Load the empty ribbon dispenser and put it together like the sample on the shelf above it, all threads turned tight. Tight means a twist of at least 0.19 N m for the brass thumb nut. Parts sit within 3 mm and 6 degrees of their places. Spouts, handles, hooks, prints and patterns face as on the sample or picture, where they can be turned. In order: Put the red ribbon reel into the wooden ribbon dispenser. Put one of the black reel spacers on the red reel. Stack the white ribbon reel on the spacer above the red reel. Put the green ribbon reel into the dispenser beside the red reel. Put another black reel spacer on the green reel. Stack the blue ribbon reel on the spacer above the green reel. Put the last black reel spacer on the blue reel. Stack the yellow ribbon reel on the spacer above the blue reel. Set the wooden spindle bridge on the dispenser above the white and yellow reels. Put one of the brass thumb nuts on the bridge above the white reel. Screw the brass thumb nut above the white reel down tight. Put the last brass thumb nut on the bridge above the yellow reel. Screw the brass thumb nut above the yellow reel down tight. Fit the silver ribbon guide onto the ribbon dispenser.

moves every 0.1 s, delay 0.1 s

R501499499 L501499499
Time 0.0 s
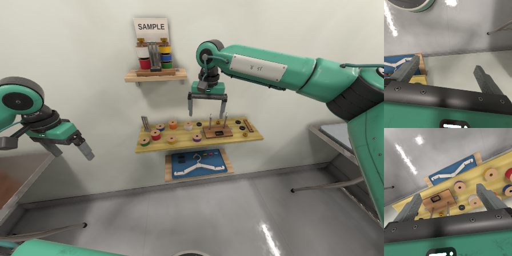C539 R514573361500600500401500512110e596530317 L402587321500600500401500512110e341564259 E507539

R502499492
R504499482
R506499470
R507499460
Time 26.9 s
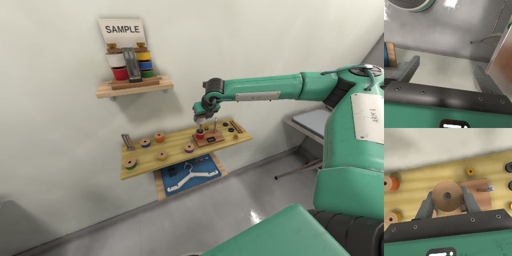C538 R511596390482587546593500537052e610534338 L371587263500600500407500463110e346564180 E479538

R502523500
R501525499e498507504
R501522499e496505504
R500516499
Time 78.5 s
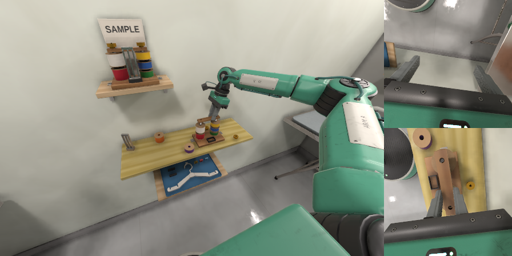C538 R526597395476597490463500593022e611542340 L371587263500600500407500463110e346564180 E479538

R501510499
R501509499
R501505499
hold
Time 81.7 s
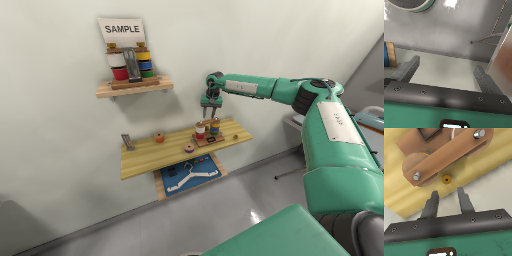C538 R524607411493600505400494496038e599545347 L371587263500600500407500463110e346564180 E479538

R499527502503484497500
R500523501503487497500
R500517500502490498500
R500510499501494499500
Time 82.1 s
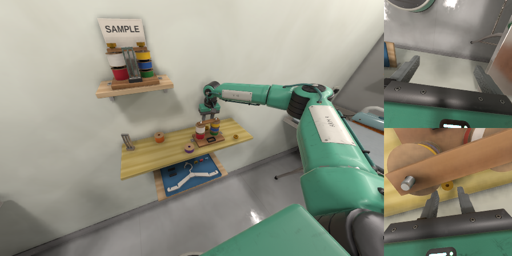C538 R523618412497600508404499474038e597549348 L371587263500600500407500463110e346564179 E479538

hold
R501500499
R501499499500500500500
hold
R501503499
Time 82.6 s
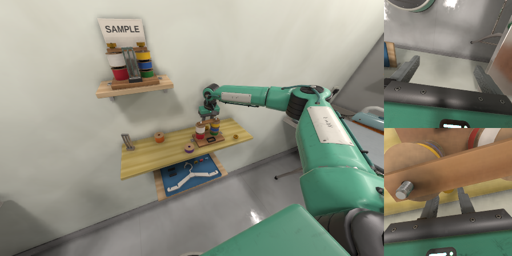C538 R523620412497600508405500470038e597550349 L371587263500600500407500463110e346564180 E479538

R501510498
R501514498e496502502
R501514499e496503502
R501509499
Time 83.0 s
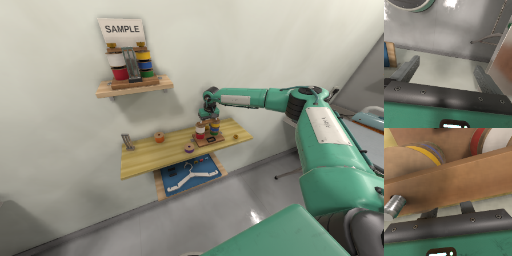C538 R523625411497600508405500470038e597551349 L371586263500600500407500463110e346564180 E479538

hold
hold
hold
hold
R500499499500500500485
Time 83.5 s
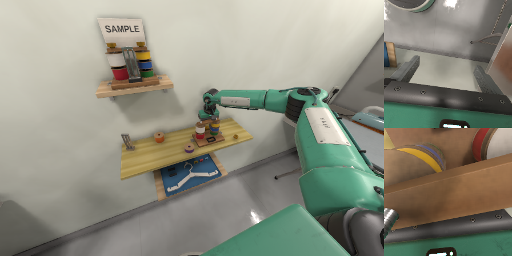C538 R523626411497600508405500470038e597552349 L371586263500600500407500463110e346564180 E479538

hold
hold
hold
R501497499
R501486499500500500494
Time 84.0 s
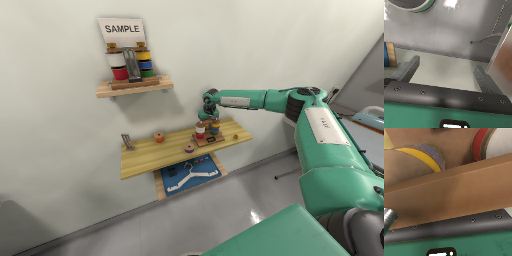C538 R523626411497600508405500470027e597552349 L371586263500600500407500463110e346564180 E479538

R500472498500499500500
R497458494500495500500
R493449488500490500500
R489449481500488500500
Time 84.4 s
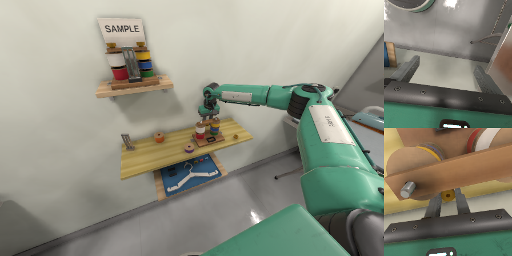C539 R522613410497600508406500465027e598546347 L371586263500600500407500463110e346564179 E479538

R485453475500488500500e498479497
R482460470500488500500
R480468467500488500500
R482483471500490500500
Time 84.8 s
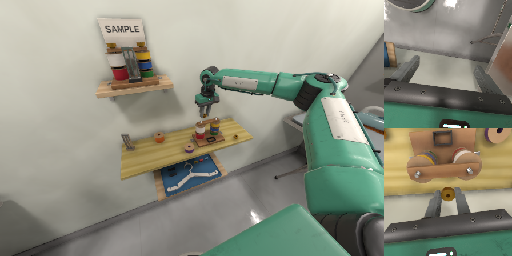C538 R515594399495600508414500449027e598538346 L371586263500600500407500463110e346564180 E479538

R486495478500493500500
R493501487
hold
hold
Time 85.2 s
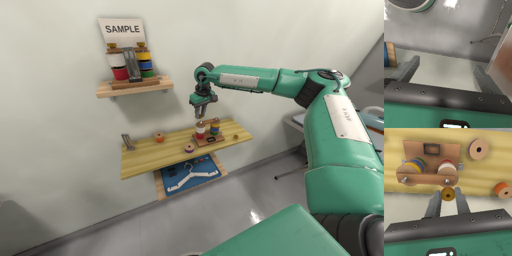C538 R510592391495600507419500442027e598538346 L371587263500600500407500463110e346564180 E479538

hold
hold
hold
R503501496
R505503492
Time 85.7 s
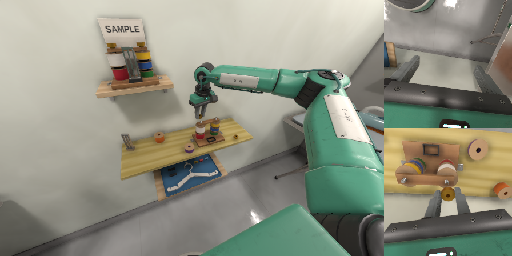C538 R510592390495600507419500442027e598538346 L371587263500600500407500463110e346564180 E479538

R505504493
R504504496
R502504499
R501503499
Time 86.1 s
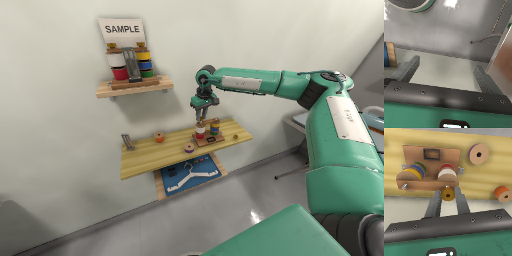C538 R511594389495600507419500442027e600539345 L371586263500600500407500463110e346564180 E479538

R501503499
R501504499
R500506499
R501506500
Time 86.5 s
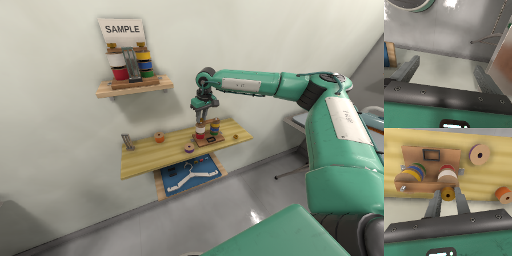C538 R511597389495600507419500442027e600540346 L371586263500600500407500463110e346564180 E479538

R501504500
hold
hold
R500502500500499500513
hold
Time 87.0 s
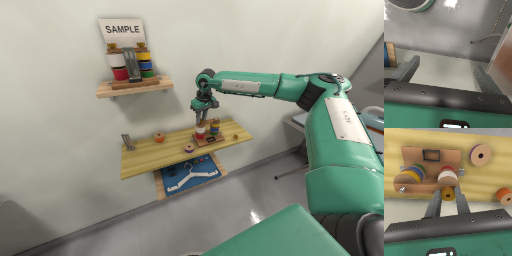C538 R511597389495600507419500442027e600540346 L371587263500600500407500463110e346564180 E479538

hold
hold
hold
R501498498498500499500
